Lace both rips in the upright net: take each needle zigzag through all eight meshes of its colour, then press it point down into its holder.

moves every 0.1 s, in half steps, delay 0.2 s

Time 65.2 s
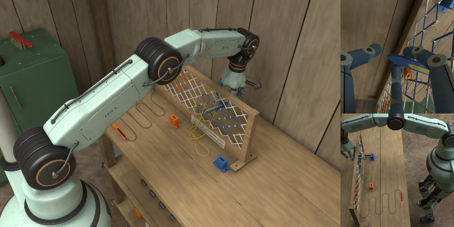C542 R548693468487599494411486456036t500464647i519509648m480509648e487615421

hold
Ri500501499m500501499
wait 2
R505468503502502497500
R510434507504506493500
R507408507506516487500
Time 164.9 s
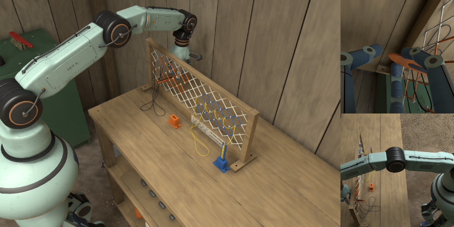C542 R502705532487599492415484449029t500465647i516507648m486506648e448622481

R516476506502506497500
R527468510506506492500
R533468515508504488500
R541462518508502484500
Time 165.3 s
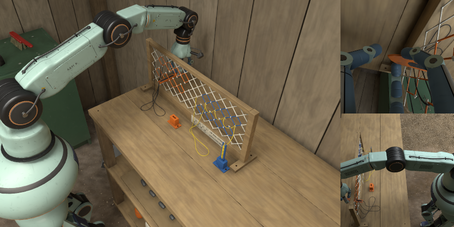C542 R505702533488599493414487451029t500465647i516507648m486506648e448622480

R543456519510500481500
R538438511509500482500
R532420499508500484500
R523412491506500487500
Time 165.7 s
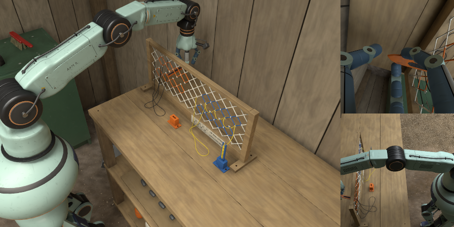C542 R514693537501600501413501451029t500465647i516507648m486506648e448621480

R517408485505500489500
R514412483506500492500
R510424485503500495500
R502472489499500502500
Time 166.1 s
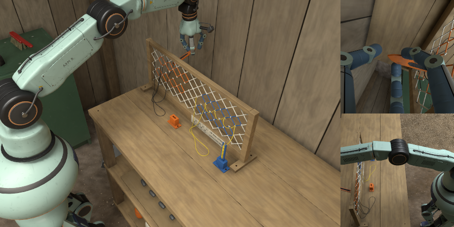C542 R519673535510599506413512452029t500465647i516507648m486506648e446611476

R496518492496500507500
R493538496494500508500
R494534498496500507500
R496522499
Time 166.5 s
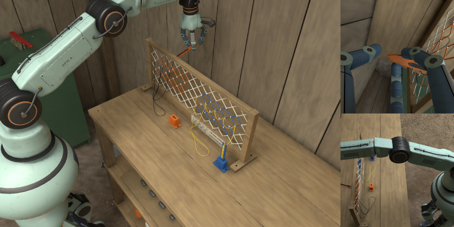C542 R519668532509599505413510452029t500465647i516507648m486506648e446609474

hold
hold
hold
hold
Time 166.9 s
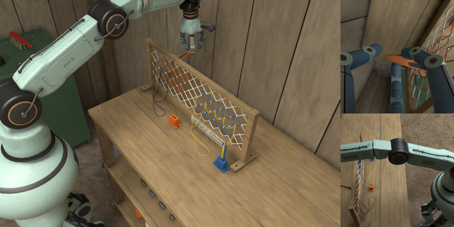C542 R518673532506600503413507452029t500465647i516507648m486506648e447611475

hold
hold
hold
hold
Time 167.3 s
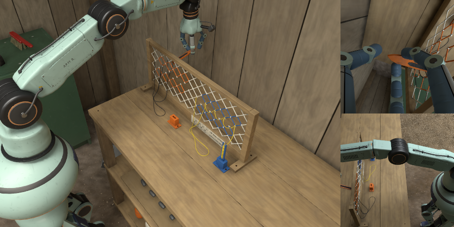C542 R518673532506600503413507452029t500465647i516507648m486506648e447611475

hold
R489508495498500503500
R481518490497500508500
R477522487496500509500
R476524486493500510500
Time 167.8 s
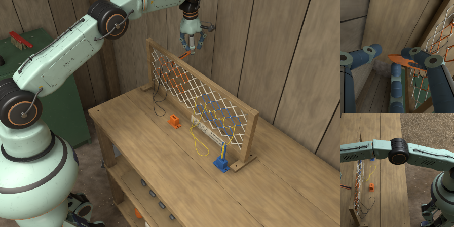C542 R517674532505600502413506452029t500465647i516507648m486506648e446610475

R473526487491500513500
R473526487493500514500
R474526488493500514500
R477522487494500513500
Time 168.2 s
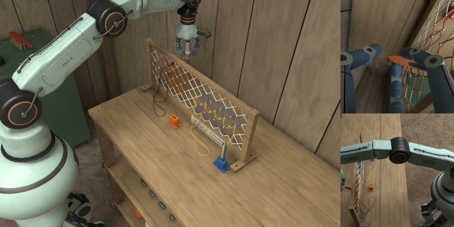C542 R512679529497600498413496452029t500465647i516507648m486506648e446610475

R482520491496500509500
R486516493
R492514497
R497508498
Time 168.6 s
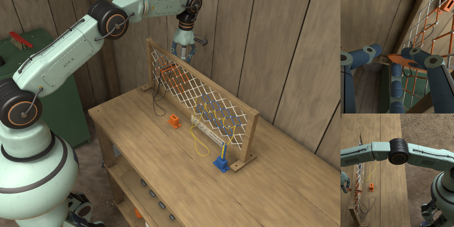C542 R507684526489599494413487452029t500465647i516507648m486506648e447611475

R498504499
hold
hold
hold
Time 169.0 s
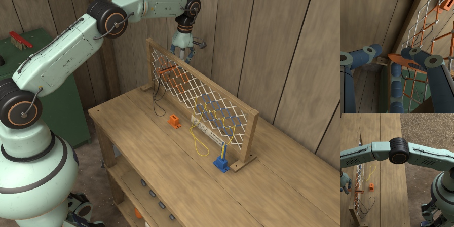C542 R505686525488599494413486452029t500465647i516507648m486506648e446610475

hold
hold
hold
hold
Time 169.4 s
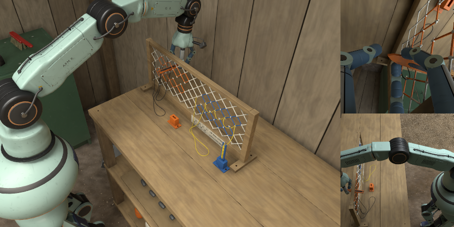C542 R505686525488599494413486452029t500465647i516507648m486506648e446610475

hold
R502500501
hold
hold
hold
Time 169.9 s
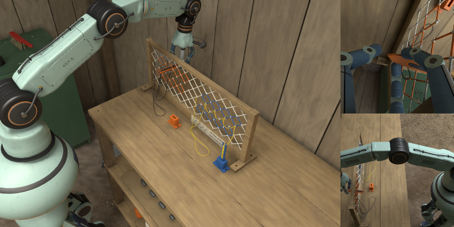C542 R505686525488599494413486452029t500465647i516507648m486506648e446610475

Ri504502500m496502500
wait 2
Ri504503500m496503500
Ri503503499m496503499
Ri502503499m497504499
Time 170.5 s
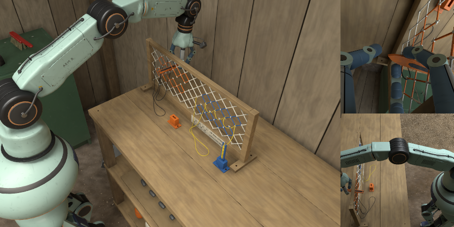C542 R505686525488599494413486452034t500465647i519509648m482508648e446610475

Ri501502499
hold
hold
R507468504502504494500
R510432507505512489500
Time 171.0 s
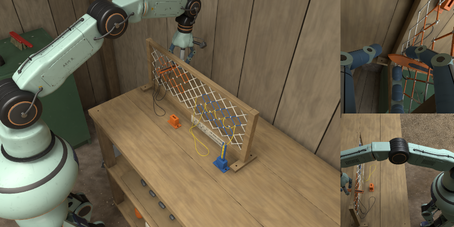C542 R505686525488599494413486452040t500465647i521511647m479512647e446610475

R502414504506534484500
R491414499507562483500
R477426492503586488500
R465442484502602497500
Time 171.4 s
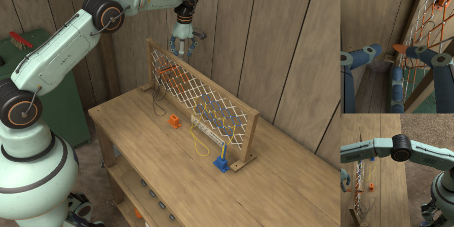C542 R507674527495600497407494464040t500464647i521512647m479512647e443603473

R454466475501610503500
R447484465502612504500
R441496459502612504500
R441502456504612505500
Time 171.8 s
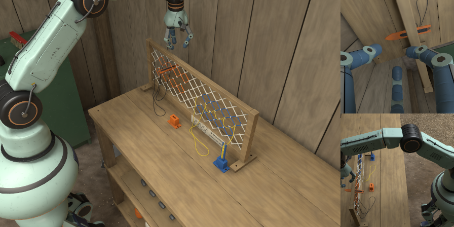C542 R501662524500600501403500525040t500464647i521512647m479512647e434587467

R446512459504610505500
R449522464505612503500
R452534471508612503500
R457544478509612501500
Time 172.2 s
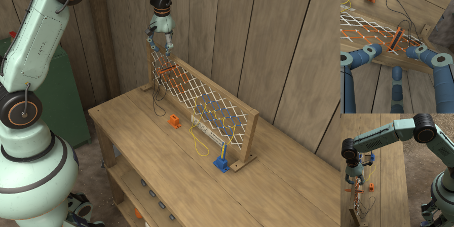C542 R487662514500600504465496594040t500464647i521512647m479512647e423574457

R473552487511610498500
R489556498513608494500
R511558512513592492500
R528560523511570491500
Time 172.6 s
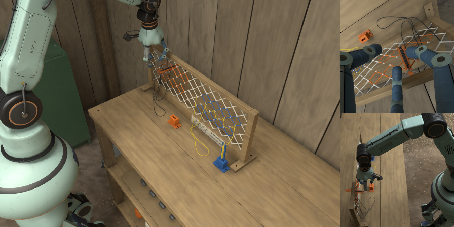C542 R478671509506599509547489588040t500464647i521512647m479512647e417569452

R524550518507540493500
R512538508504516498500
R503524502
R500516500
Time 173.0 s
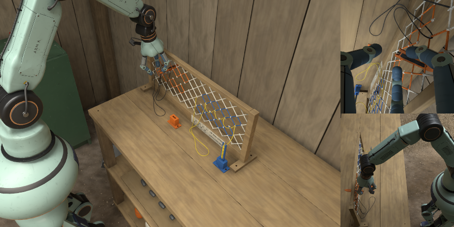C542 R482684512518598510584480551040t500464647i521512647m479512647e419572457

hold
hold
hold
R502502501
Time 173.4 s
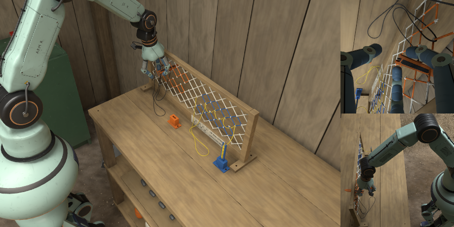C542 R483688513518598511585479549040t500464647i521512647m479512647e421573458

hold
R502502501
hold
hold
hold
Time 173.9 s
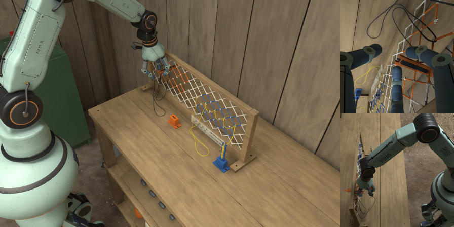C542 R483688513518598511585479549040t500464647i521512647m479512647e421574459

Ri496498501m504498501
hold
Ri496498501m504498501
Ri494497500m505497500
Ri494497499m506497499
Ri493496498m506496498
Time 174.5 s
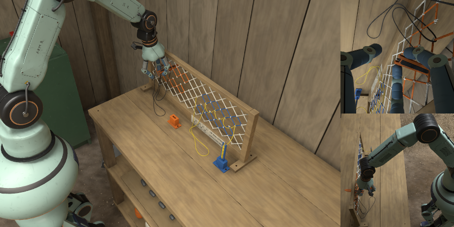C542 R483688513518598511584479549036t500464647i518510648m482510648e421574459

Ri492496497m507496498
Rm507497498
Ri493498498
Ri493500498m507499498
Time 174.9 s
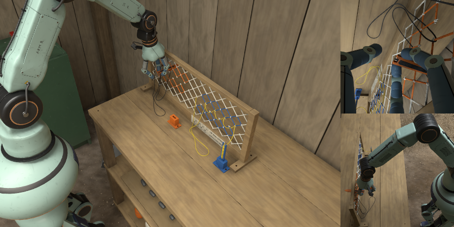C542 R483688513518598511584479549030t500465647i515507648m484507648e421574459

hold
hold
R481496490
R459490475
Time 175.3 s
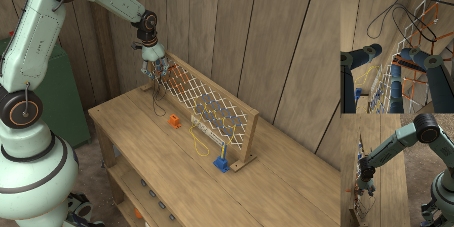C542 R483688513518598511584479549029t500465647i515506648m485507648e421574459

R439486465
R426484456
R423476449499500502500
R422464444498500503500
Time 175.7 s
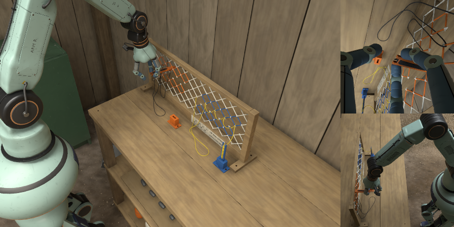C542 R475686508518598511584479549029t500465647i514507648m484507649e416569454

R421444435497502508500
R419426427496504509500
R421418424493504510500
R421416424493504510500
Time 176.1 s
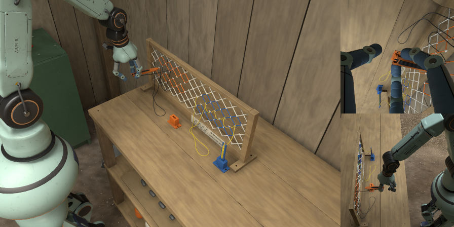C542 R456676493516598510585482549029t500465647i514507648m484507649e401560441

R420418425493502510500
R425432429493502510500
R439470443494502508500
R458512462496502507500
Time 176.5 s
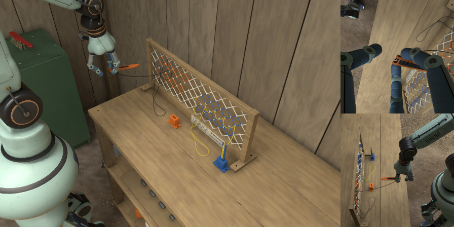C542 R438658477510599506587488547029t500465647i514507648m484507649e380556420

R484548487498502503500
R511570509500500500500
R546578535501500496500
R575580557503500492500
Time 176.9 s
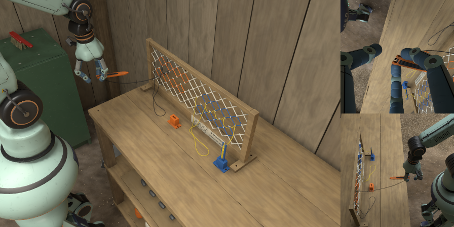C542 R431663470507600504588492546029t500465647i514507648m484507649e373556413

R586580569506500492500
R589578571507500490500
R591576570506500487500
R587572565505500489500
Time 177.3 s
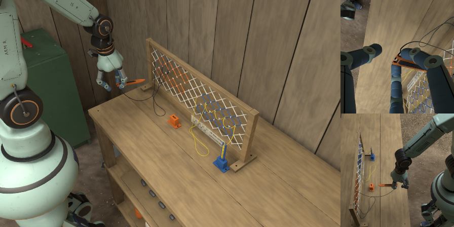C542 R447681483512599506588487546029t500465647i514507648m484507649e392557432

R574560554506500492500
R562546541
R543528526
R526514515
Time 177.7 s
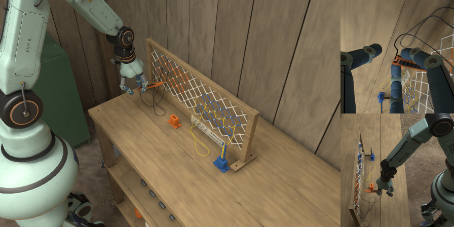C542 R463695494517598509587481546029t500465647i514507648m484507649e412566450

R512504508
R503502502501500498500
hold
hold
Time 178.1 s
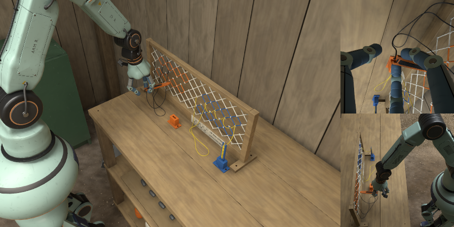C542 R469699499518598510587480546029t500465647i514507648m484507649e417570455

hold
hold
hold
hold
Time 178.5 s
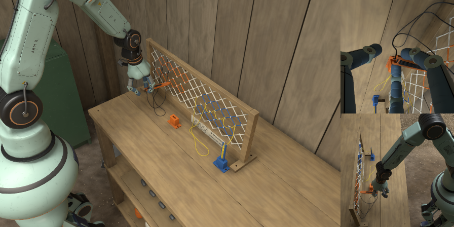C542 R469699499518598510587479546029t500465647i514507648m484507649e417570455

hold
hold
R519508510
R539516521
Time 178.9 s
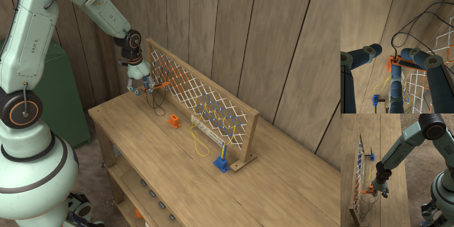C542 R469699499518598510587479546029t500465647i514507648m484507649e417570455

R550516526
R552512527
R550512526
R546512525
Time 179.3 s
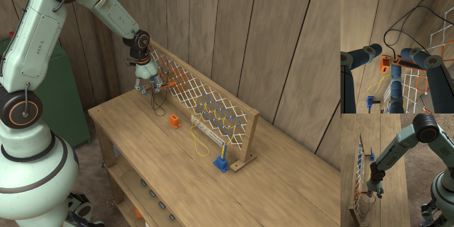C542 R476701502518598510587479546029t500465647i514507648m484507649e422574458

R534510518
R523510513
R512508508
R505506503
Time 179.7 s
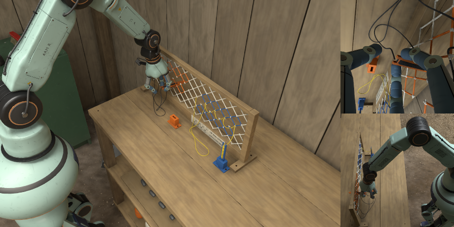C542 R486704508518598510587480546029t500465647i514507648m484507649e428580462

hold
R502500501
hold
hold
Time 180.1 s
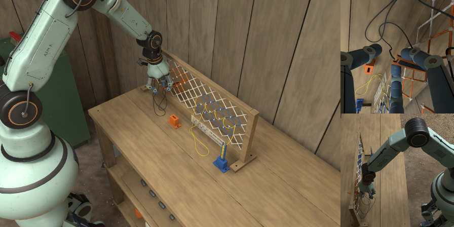C542 R487705509518598510587479546029t500465647i514507648m484507649e430581463

hold
hold
hold
hold
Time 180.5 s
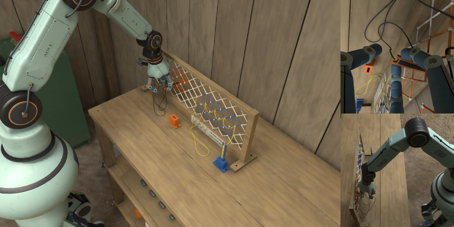C542 R488705509518598510587479546029t500465647i514507648m484507649e430581463

Ri504502500m495503500
Rm496502500
hold
Ri504503500m496503500
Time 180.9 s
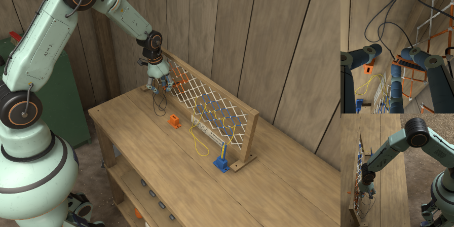C542 R487705509518598510587479546032t500465647i516507648m483508649e430581463

Ri504503499m497503499
Ri504503499
Ri502502499m499502499
Rm500501499
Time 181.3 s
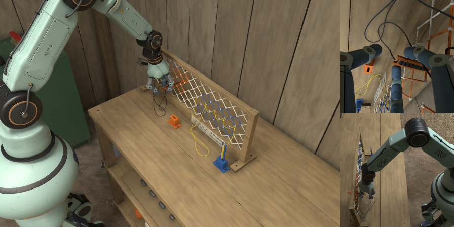C542 R488705509518598510587479546038t500465647i520510648m479511648e430581463

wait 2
R488472489499492502500
R474440481498484503500
R468410476494470506500
R473392480491452511500
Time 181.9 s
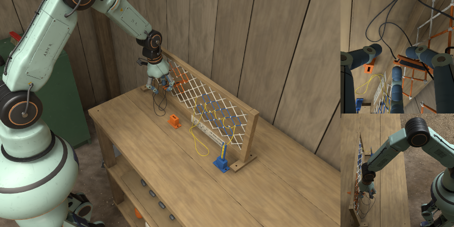C542 R487703508518598510585480548040t500464647i521512647m479512647e428580461

R489390488489434509500
R504400498490420508500
R523416508488406507500
R538430518488396504500
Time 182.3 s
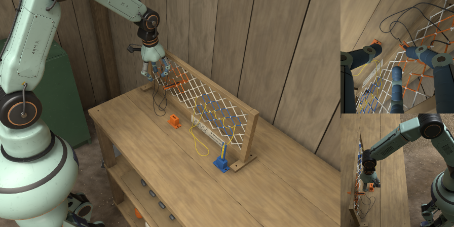C542 R481681504509599509565487575040t500464647i521512647m479512647e419570453

R546442525490390501500
R551456529493388500500
R556474535494388498500
R561490543495390497500
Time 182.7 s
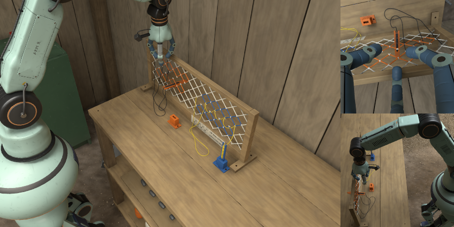C542 R488665507500600505494495600040t500464647i521512647m479512647e422572454

R561500545498390496500
R561508543498388496500
R553524533498390496500
R542542523499392497500
